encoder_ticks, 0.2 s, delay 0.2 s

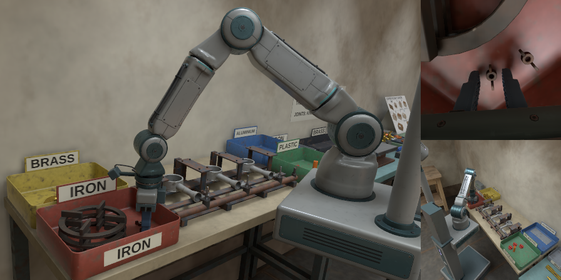R joints -23 51 15 103 -25 30 21, 485 285 -8, 1 -1 -100, 55 -83 1, 28. Torso joints 573. Base. Camera -30 960 470, 44 -86 -26, -87 -48 9
1786,2623,2214,3218,1766,2384,2285,28,573,0,0,2048

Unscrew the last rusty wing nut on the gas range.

1840,2499,2236,3286,1827,2437,2297,28,573,0,0,2048
